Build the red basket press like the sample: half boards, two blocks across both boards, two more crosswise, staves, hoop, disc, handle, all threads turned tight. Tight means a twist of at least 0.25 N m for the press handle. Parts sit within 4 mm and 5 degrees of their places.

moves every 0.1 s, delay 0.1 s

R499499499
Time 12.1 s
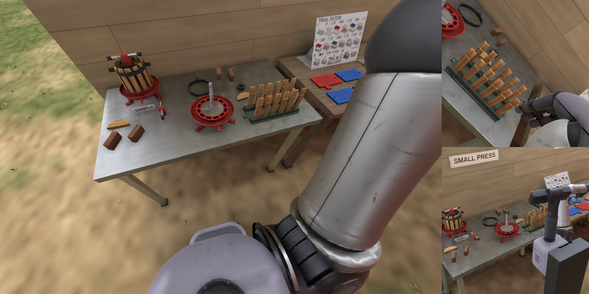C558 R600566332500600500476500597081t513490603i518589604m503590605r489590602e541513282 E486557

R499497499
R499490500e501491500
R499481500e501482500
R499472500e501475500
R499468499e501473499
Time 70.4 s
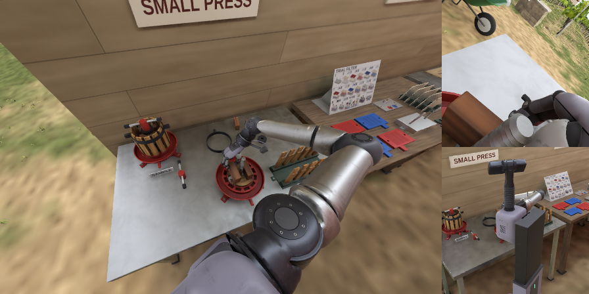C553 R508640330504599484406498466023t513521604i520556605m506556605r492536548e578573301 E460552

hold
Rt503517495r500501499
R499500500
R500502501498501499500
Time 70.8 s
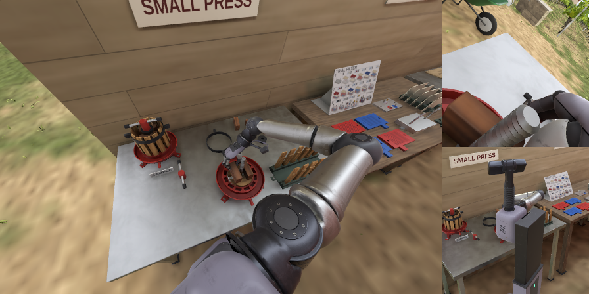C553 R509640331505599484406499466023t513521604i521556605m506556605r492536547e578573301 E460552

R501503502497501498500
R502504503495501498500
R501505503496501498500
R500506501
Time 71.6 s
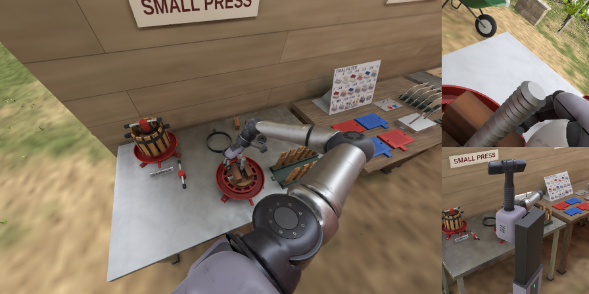C553 R510644332507597479406500467023t514521604i521556606m506556605r492536547e576574303 E460552

hold
hold
hold
R499500500t501509498i499495499m499496499
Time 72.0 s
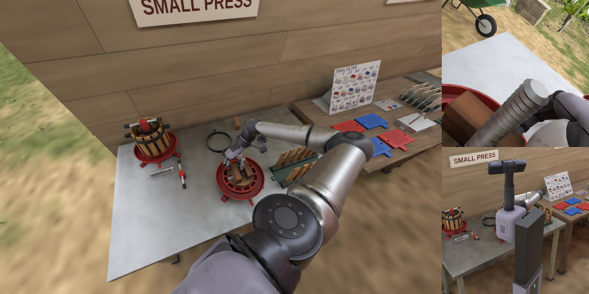C553 R510644332507597479406500467023t514521604i521556606m506556605r492536547e576574303 E460552

Rt500499500i500499500m500499500
Rt500499500i500501500m500501500
Rt500498500i500503500m500503500
R499495499t500497500i500504500m500504500
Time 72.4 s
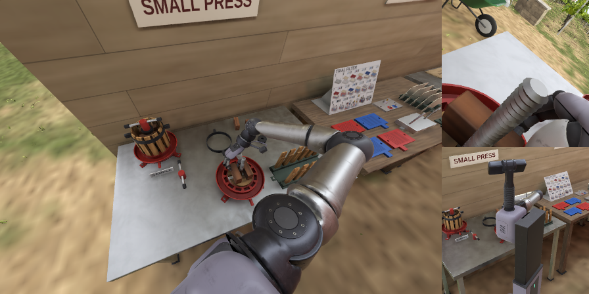C553 R510644332507597479406500467027t514518605i521557606m506557605r492536547e576574304 E460552

R499489499t500496500i500506500m500505500r500499502
R500480499t500498500m500504500r500499504
R500471499t499499500i500502500r500499504
R499458499r500499505e505492492
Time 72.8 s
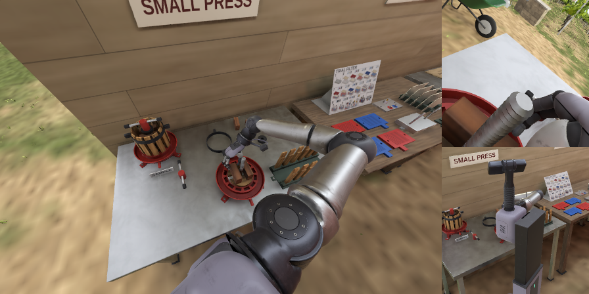C553 R510640332507597479406500467035t513515604i521563606m506563605r492535549e577574303 E460552

R499448500t499498500i499502500m500503500r500499504e505491492
R499442500t500498500r500499504
R499443499
R499452499
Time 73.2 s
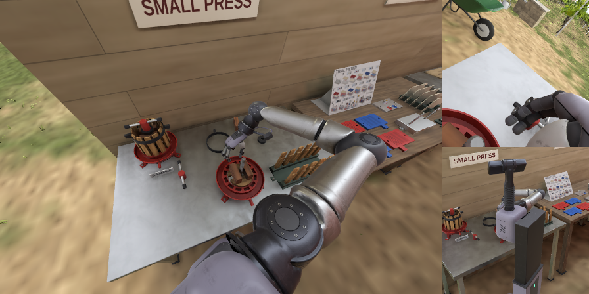C553 R510622332507597479406500467039t513514604i520565606m506565605r492534554e579571300 E460552

R500465499
R499480500
R499491500
hold
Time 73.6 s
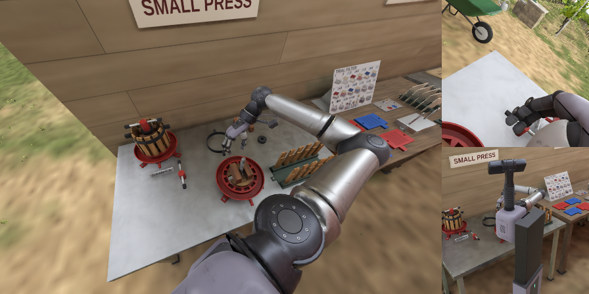C553 R510611332507597479406500467040t513514604i520565606m506566605r492534555e580571299 E460552

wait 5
R498500499
hold
hold
hold
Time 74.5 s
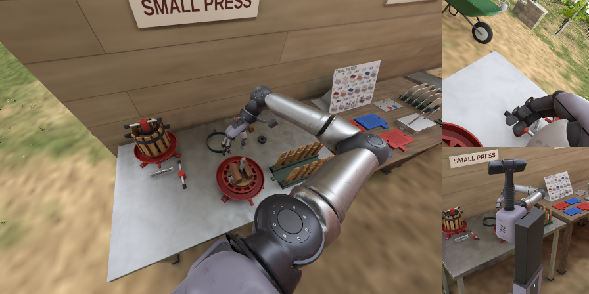C553 R510611332507597479406500467040t513514604i520565606m506566605r492534555e580571299 E460552

hold
B497495504
B492487511
B486477518
B480469525
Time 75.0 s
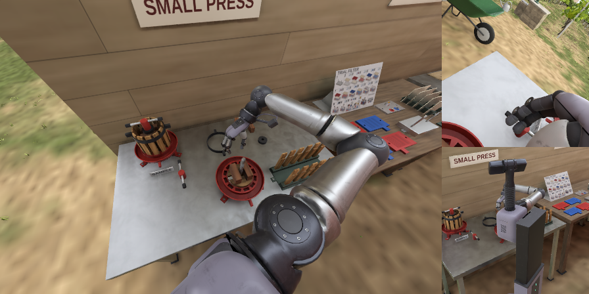C553 R510611332507597479406500467040t513514604i520565606m506566605r492534555e580571299 E460552

B475460532
B472453538
B469447542
B467444545
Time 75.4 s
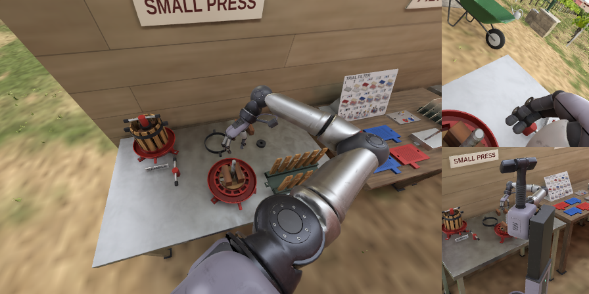C553 R510611332507597479406500467040t513514604i520565606m506566605r492534555e580571300 E460552

B466441548
B465440549
B465441548
B466443546
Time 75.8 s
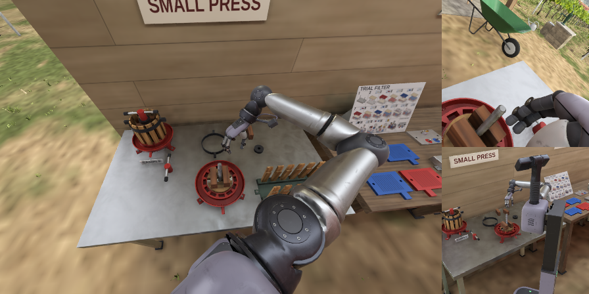C553 R510611332507597479406500467040t513514604i520565606m506566605r492534555e577571298 E460552

B469447543
B472453538
B476460533
B480467527
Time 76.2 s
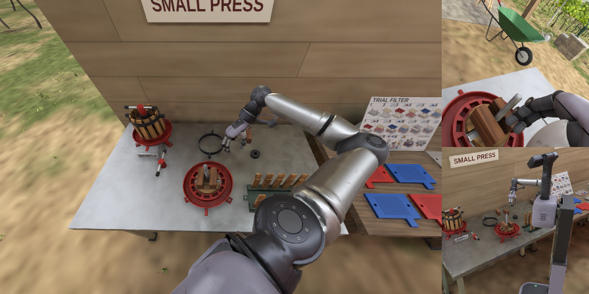C553 R509611332507597479406499467040t513514604i520565606m506566605r492534555e577571298 E460552

B485476520
B491485512
hold
hold
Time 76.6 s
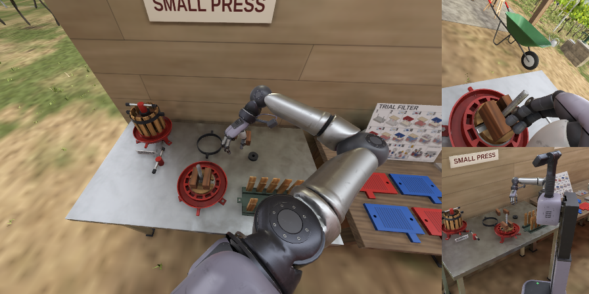C553 R509611332507597479406499467040t513514604i520565606m506566605r492534555e578571299 E460552

hold
hold
hold
hold
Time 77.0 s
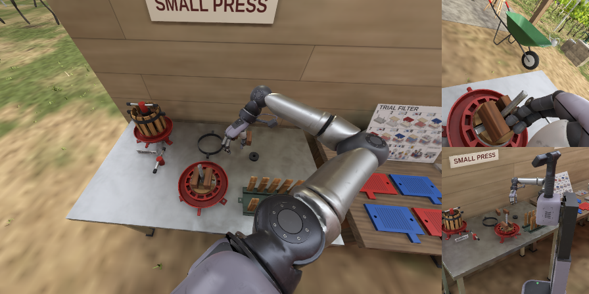C553 R510611332507597479406500467040t513514604i520565606m506566605r492534555e580571300 E460552

hold
hold
R504505511503503500500
R511513524507506500500
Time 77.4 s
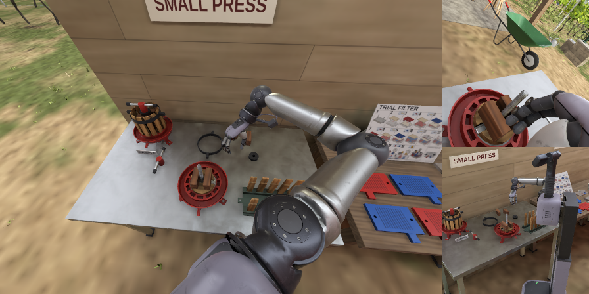C553 R510611332507597479406500467040t513514604i520565606m506566605r492534555e580571299 E460552

R519523540511510501500
R524531550514512501500
R527535556516513501500
R528536558517514501500
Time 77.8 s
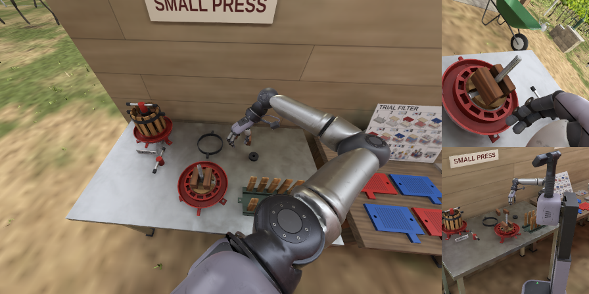C553 R517621349504600493402502481040t513513604i520565606m506566605r492534555e580572299 E460552

R528537559517514501500
R528537559517514501500
R528537559517514501500
R528537559517515501500
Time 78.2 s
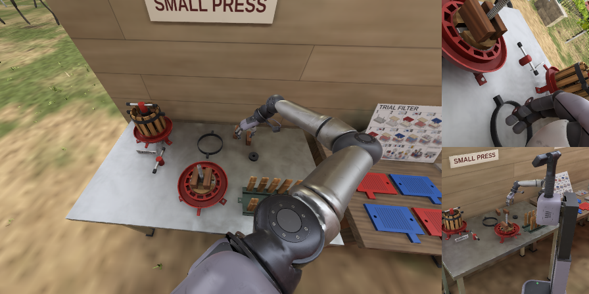C553 R526632368502600510400503496040t513513604i520565606m506566605r492534555e578573301 E460552

R526538556516514501500
R523539551515513500500
R516539535511509500500
R508535519
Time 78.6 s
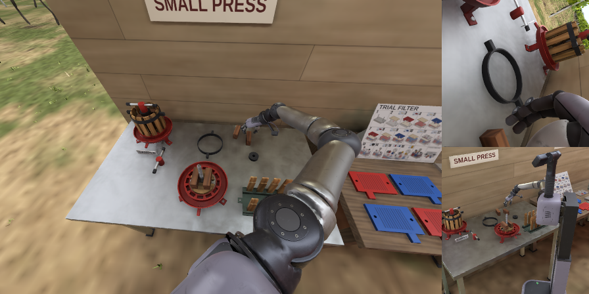C553 R536646388504596527401501513040t513513604i520565606m506566605r492534555e573576307 E460552

R502523506
hold
hold
hold
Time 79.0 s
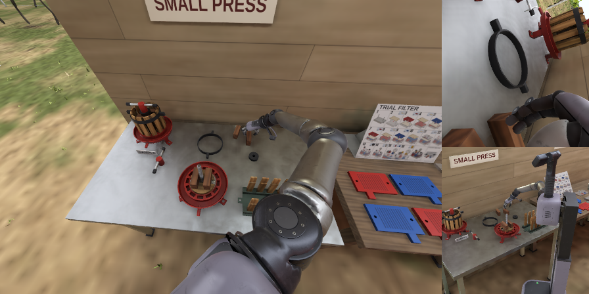C553 R537654391505595530401500515040t513513604i520565606m506566605r492534555e568579311 E460552

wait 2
R500509501501499500500
R501518502501498500500
R502527502501497500500
R501528502
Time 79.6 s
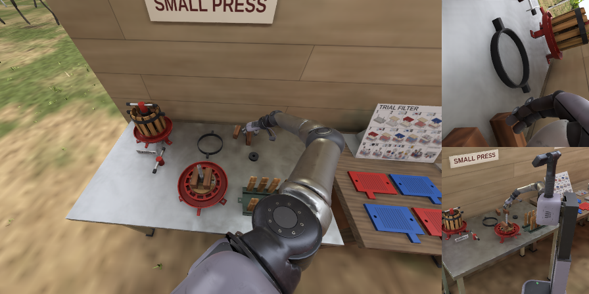C553 R537656392504595531401500514040t513513604i520565606m506566605r492534555e567580312 E460552

R500526501
R500522500t500505500i500495500m500495500
R500514499t500506500i500494500
R499507499i500494500m500495500
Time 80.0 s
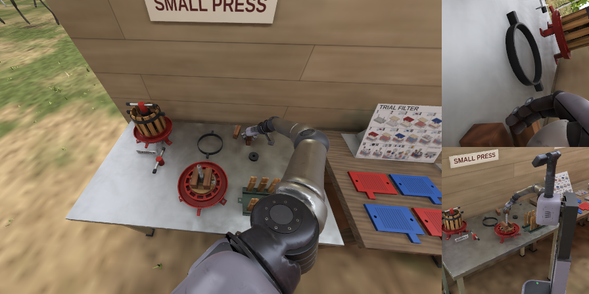C553 R538667392504595531401500512035t513516605i520563606m506563605r492534555e561586316 E460552

Rt500504500i500494500m500494500
Rt500504500i500494500m500495500
Rt500501500i500493500m500494500
Ri500497499m500499499
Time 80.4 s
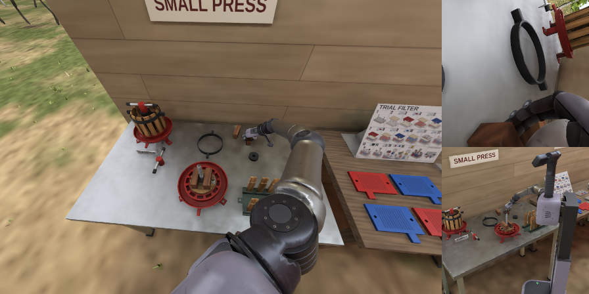C553 R538668392504595531401500512026t513519605i520557606m506557606r492534555e560586316 E460552

Rt501509498i500496498m499497498r500500499
Rt501517496i499494498m499495498r500500497
Rt502520495i499492498m499493498
Rt502518495i499491498
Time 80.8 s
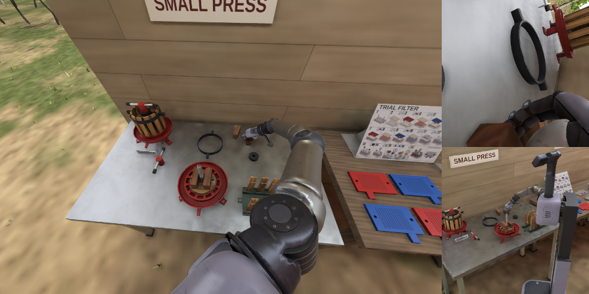C553 R538668392504595531401500512024t513520604i520556605m505556605r492534554e560586316 E460552

Ri499489497m500492497r500500498
R499496499r500500498
R497484500500501500500r500500498
R491470500500503499500
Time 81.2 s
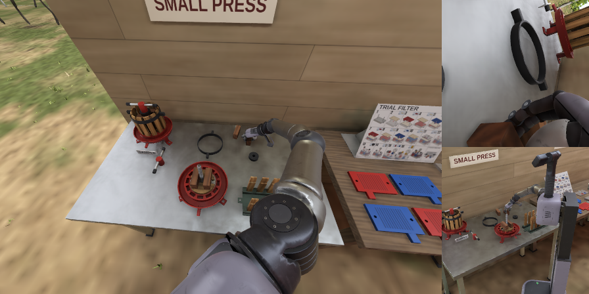C553 R538668392504595531401500512023t513521604i520556606m505556605r492534551e560586316 E460552

R475461501499510499500r500500498
R458460501499518499500
R450464500500523500500
R450468498501524500500r500501498
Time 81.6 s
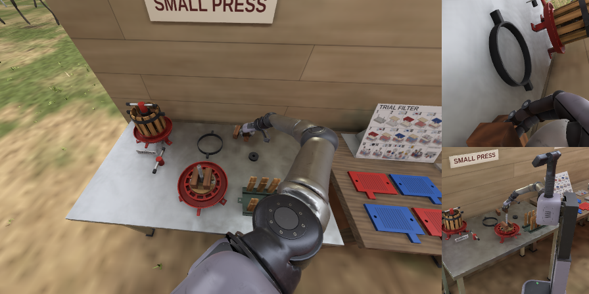C553 R531657393508595529403501523023t513521604i521556606m505556605r492534549e565579313 E460552

R454472495501523501500e502494498
R457474490501523501500e500496499
R460476485501524500500e498498501
R461478481501525500500r500501500e496498503
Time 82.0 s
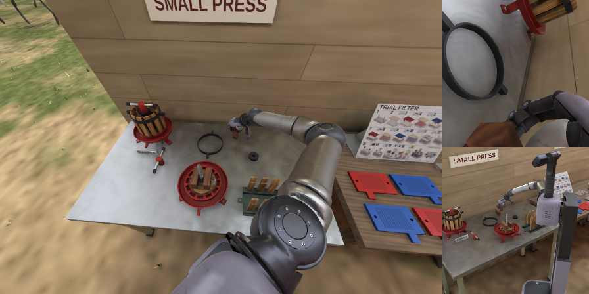C553 R514647391516595526413501548023t513521604i521556606m505556605r492535547e567576313 E460552

R459477476501529500500
R454474468501535500500
R448471461501540500500
R445469456502543500500
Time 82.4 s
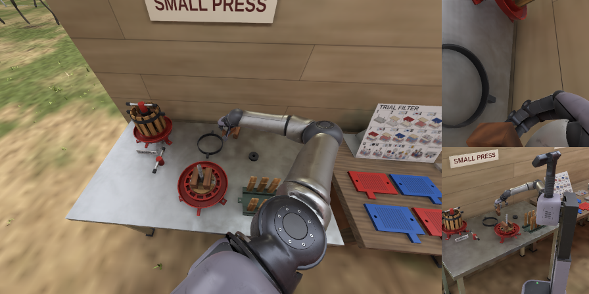C553 R500639383524595520434502575023t513521604i521556606m505556605r492536547e564575315 E460552

R445470453501544500500
R448472449501542500500e437495526
R453475444500537500500e438498520
R461481436500530499500e445497514
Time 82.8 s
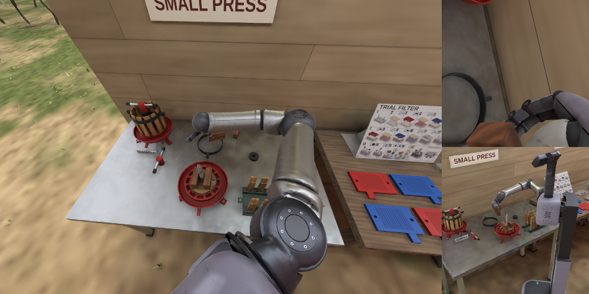C553 R480628364531595505485499599023t513521604i521556606m505556605r492536547e541573325 E460552

R471487430499521499500e454488508
R482494428500512499500e465480504
R491502434e473478501
R497513449e478484500
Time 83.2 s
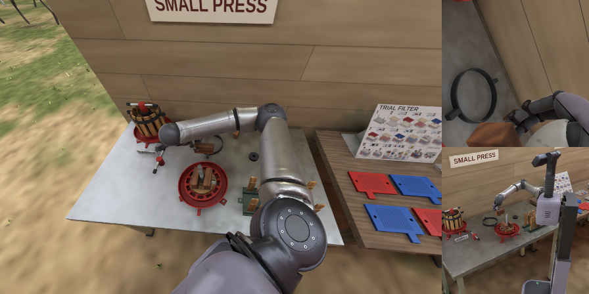C553 R470624343531595498508499600023t513521604i521556606m505556605r492536547e530570327 E460552

R499518467e485492500
R499514484e491497500
Re496498500
R500501498499500500500
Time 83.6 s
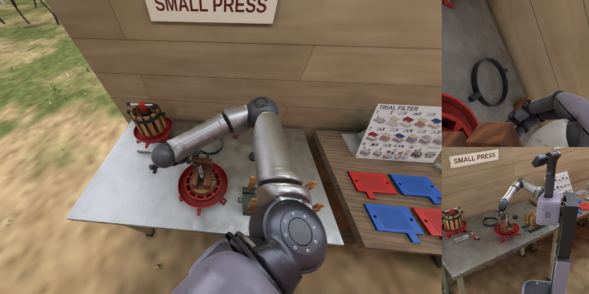C553 R470629330532595498509499600023t513521604i521556606m505556605r492536547e523565328 E460552

hold
R500499498
R499500498
R499502496500500499500
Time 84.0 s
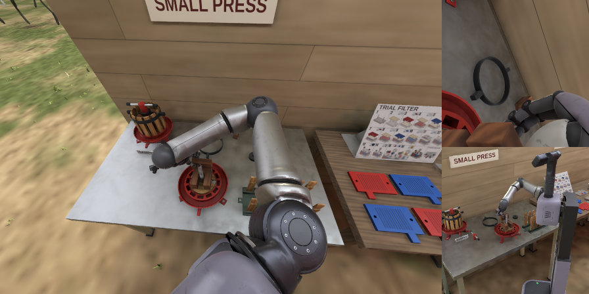C553 R470629329532595497509500600023t513521604i521556606m505556605r492536547e523565327 E460552

R499503495500501498500e491498499
R499504494500501497500e490495499
R498504494500501497500e489495499
R498504495e491496499
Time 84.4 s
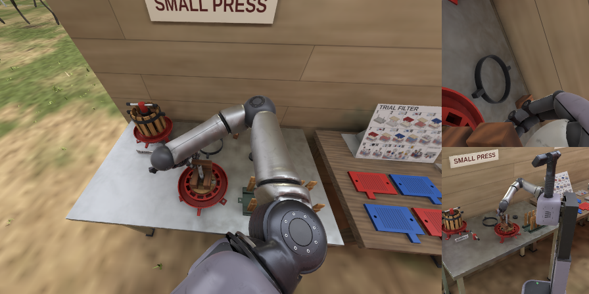C553 R469630328533594497510500600023t513521604i521556606m505556605r492536547e521564327 E460552

R499505496e493496499
R500505498500500499500e495497499
R500505498e495497499
hold
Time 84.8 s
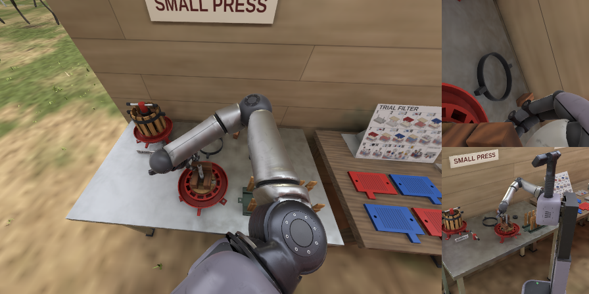C553 R469632327535594497510500599023t513521604i521556606m505556605r492536547e518563327 E460552

hold
hold
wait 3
R500500498t503518495i497489496
hold
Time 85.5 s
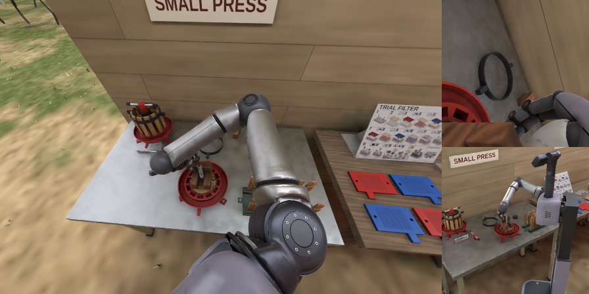C553 R469633327535593497510500599023t513521604i521556606m505556605r492536547e518563327 E460552

hold
R500499499
hold
hold
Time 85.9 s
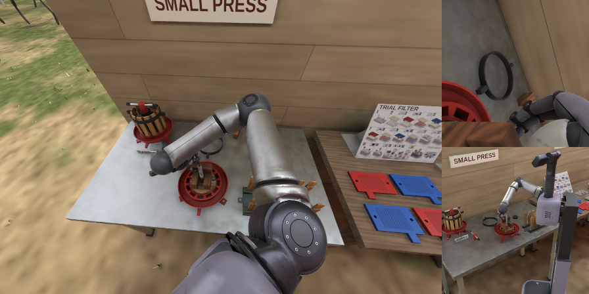C553 R469633327536593497510500599023t514520604i519556605m505556605r492536547e518563327 E460552

R499498499
R499496499t500518495i500489497m500494498
R499493499
R500493499500499500500e499491498
R500495499500497500500e500489498
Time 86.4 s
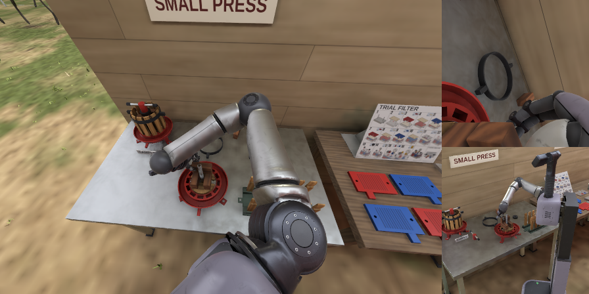C553 R469632327535593497510500599023t513520604i520556605m505556605r492536547e518562327 E460552

R499498499500496500500e499490498
R499502499e496494498
R499504499e497496499
R499504499e496497499
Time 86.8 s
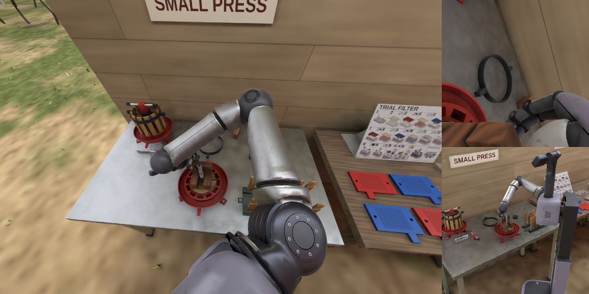C553 R469632327535593498507500600023t513520604i520556605m506556605r492536547e518559326 E460552

R499502499
hold
hold
R500500499t502516496i498490498
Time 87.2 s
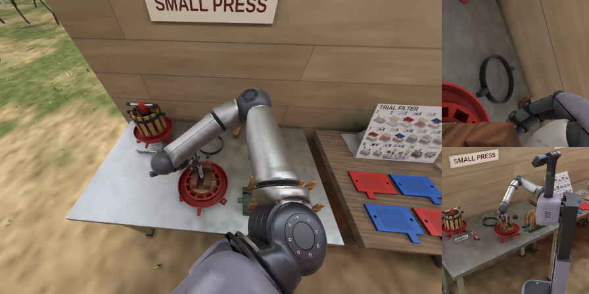C553 R469633327535593498506500600023t513520604i520556605m506556605r492536547e517558326 E460552

Rt501507498i499496499m500497499
Rt500499500i500501500m500501500
Rt500498500i501502500m500502500
R500495499t500498500i500503500m500503500
R500489500500499500500t500497500i500504500m500504500
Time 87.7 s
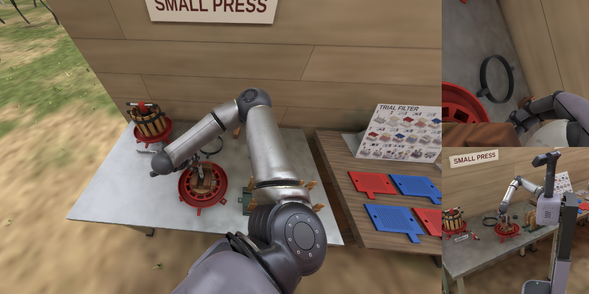C553 R469633327535593498506500600027t513518605i520558606m506558605r492536547e517558326 E460552

R499481506500497500500t500496500i500505500m500505500r500499503
R500476515500493500500t500498500r500498505
R507481534500485500500r500498505
R515489552500477501500t500498500i500503500m500503500r500499505e552500498
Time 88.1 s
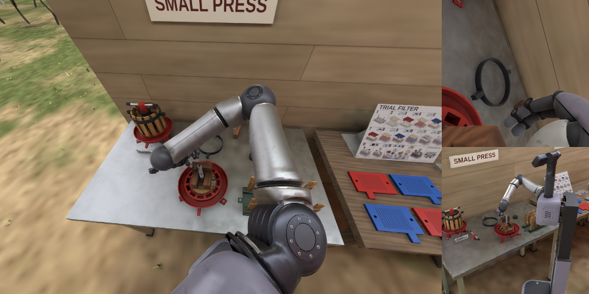C553 R469628330535594499503500600035t513515605i520562606m506563605r492535550e520555326 E460552

R526496563500472501500e567509495
R535499565500470501500e575515489
R541502563500469501500r500500501e573522483
R543506561500469501500
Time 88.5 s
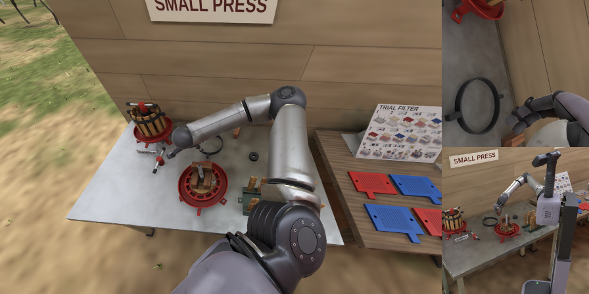C553 R477625350533594509473501596039t513514605i520565606m506565605r492534555e540557324 E460552

R544511559501469501500
R545516558501469501500
R545522555500469501500
R544525552499470501500
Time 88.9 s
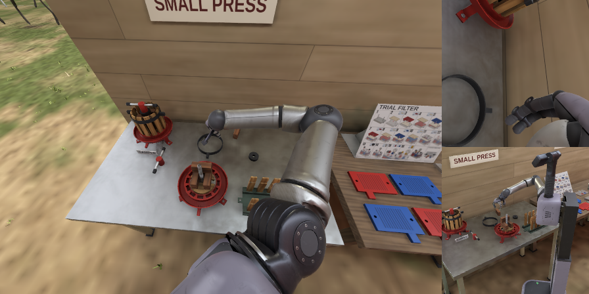C553 R492629372526594519440500580040t513513605i520565606m506566605r492534555e561566316 E460552

R539524546500473500500
R534521539501477500500
R529518534501480500500
R528519532501482500500
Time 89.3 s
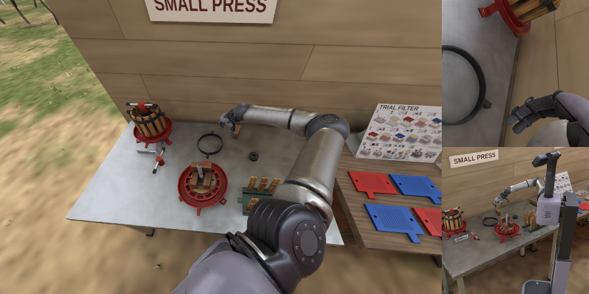C553 R506638389518595525417501556040t513513605i520565606m506566605r492534555e564569314 E460552

R528521533501482500500
R527524532500482501500
R518528523500486501500
R509529512501491502500
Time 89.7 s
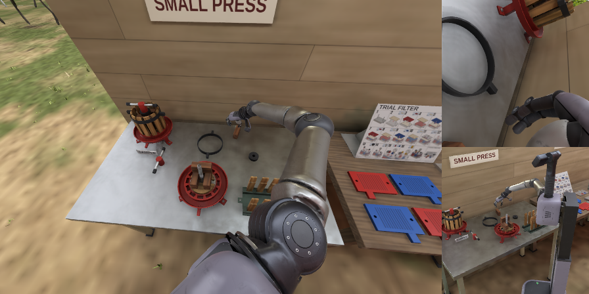C553 R516646401513595528407502537040t513513605i520565606m506566605r492534555e557573319 E460552

R503522503
hold
hold
hold
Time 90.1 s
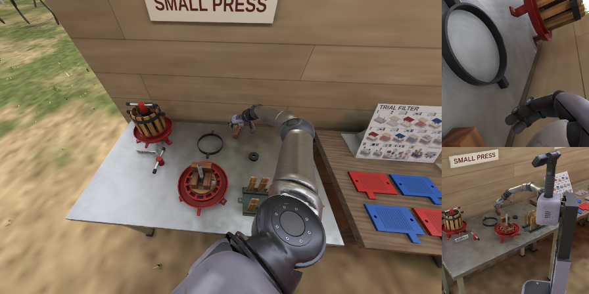C553 R519654404509595530404500529040t513513605i520565606m506566605r492534555e551580321 E460552

R499508500500501499500
R500518502500502499500
R500526502500502499500
R501527502
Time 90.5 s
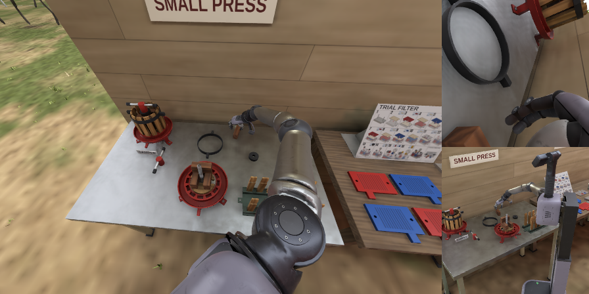C553 R519657405509595530405500530040t513513605i520565606m506566605r492534555e550581322 E460552

R500525500500501500500
R500521499t500504500i500495500m500495500
R499513499t500505500i500494500
R500506499t500505500i500493500m500495500
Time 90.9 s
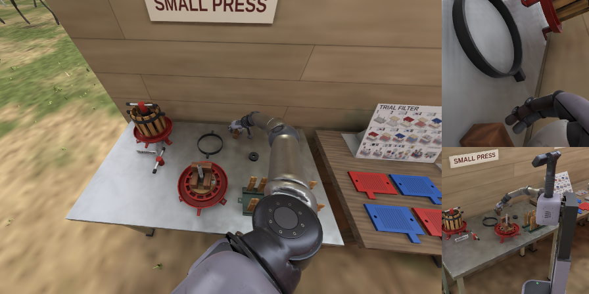C553 R519666405510595529405500531038t513514605i520564606m506565605r492534555e544588323 E460552

Rt500505500i500493500m500494500
Rt500504500i500493500m500494500
Rt500504500i500497500m500494500
Rt500501499i499497499m500499499
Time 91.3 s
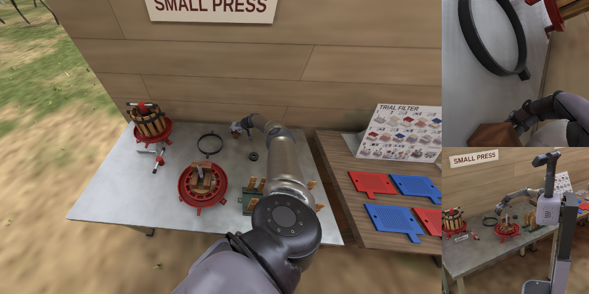C553 R519668405510595529405500532026t513518605i521556606m506557606r492534555e543590323 E460552

Rt500508498i499495498m499497498
Rt501515496i499492497m499495497r500500498
Rt502519495i499490497m499492497
Rm500493498r500500497
